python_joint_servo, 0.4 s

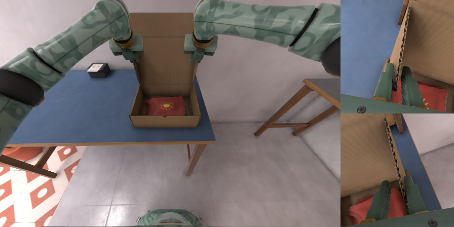R joints 118 20 -99 77 98 -87 92, 692 -111 1068, 60 -5 -80, -10 -99 -2, 24. L joints 98 25 -67 81 87 -108 89, 693 161 1069, 61 5 -79, 11 -99 1, 14. Torso joints 259. Base. Head 0 49. Camera 178 0 1291, 66 0 -75, 0 -100 0
right.servo_j([2.064, 0.352, -1.732, 1.339, 1.718, -1.512, 1.603])
right.gripper.move(0.024)
left.servo_j([1.715, 0.442, -1.173, 1.410, 1.515, -1.891, 1.557])
left.gripper.move(0.014)
torso.move(0.259)
base.move(0.000, 0.000, 0.000)
head.move(0.001, 0.851)

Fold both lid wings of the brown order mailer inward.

right.servo_j([2.058, 0.315, -1.692, 1.182, 1.881, -1.587, 1.460])
right.gripper.move(0.004)
left.servo_j([1.754, 0.404, -1.151, 1.259, 1.650, -1.950, 1.462])
left.gripper.move(0.003)
